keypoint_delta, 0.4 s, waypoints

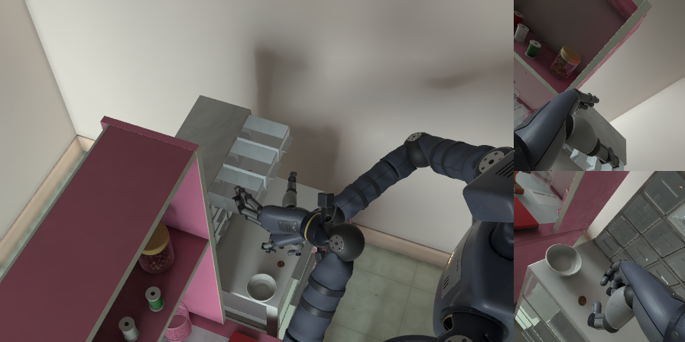R 37 1604 874, -10 99 3, -99 -10 6, 18, tips 17 24 106, 17 70 107, 6 43 74, -10 40 66, -22 39 60. L -3 1105 764, -23 21 95, 96 -11 26, 96, tips 15 12 123, 21 -106 124, 4 -106 125, -13 -107 122, -28 -104 102. Camera 1663, -2 81 59, 100 2 0

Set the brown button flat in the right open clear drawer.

R485563503519498492528506493t500500500i499500500m500500500r500500500l500500500 L500500500500500500500500500
